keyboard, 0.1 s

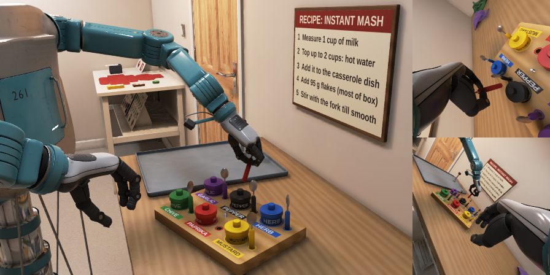R -157 298 568, 24 94 25, 65 -34 68, 28, tips 15 26 125, 24 68 125, 6 69 125. L 99 387 957, 24 94 22, -67 0 74, 1, tips 18 -35 106, 18 -57 108, 6 -44 64. Base. Camera 530, -1 31 95, 100 5 0

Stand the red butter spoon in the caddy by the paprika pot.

R> x1 L> a10 f2 s17 i2 e6 l3 x1
